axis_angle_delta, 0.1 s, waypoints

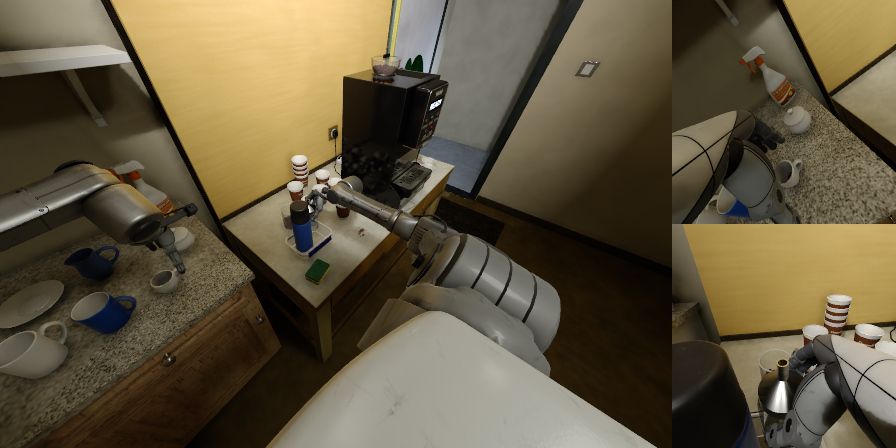R 671 -532 167, 25 52 -82, 91 -41 2, 59, tips 12 11 134, 25 85 135, 6 88 135, -12 83 131. L 658 -62 339, 0 0 -100, -100 0 0, 104, tips 9 10 133, 25 -112 135, 6 -113 135, -11 -113 131. Camera 111 -65 792, 47 -54 -69, -75 -66 0

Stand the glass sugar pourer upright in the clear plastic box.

right position: 0.0 0.1 -3.6; rotation: -0.06 0.99 -0.16 0.5; gripper: 4.5; thumb: 0.1 3.7 -0.8; index: -0.2 -2.0 -0.4; middle: 0.0 -1.3 -0.3; ring: 0.1 -0.5 -0.1
left position: 0.0 0.0 0.0; rotation: -0.70 -0.71 -0.10 0.1
